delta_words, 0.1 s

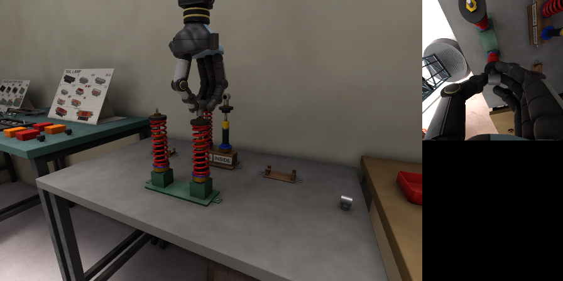R -31 72 548, 1 100 0, 73 0 68, 19, tips 0 -18 175, 30 14 176, 0 24 179, -30 12 176. Camera 343, 0 30 95, 100 0 0

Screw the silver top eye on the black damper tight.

R away 2 cw 23 close 15t500509497i500499500m500485495r500500500
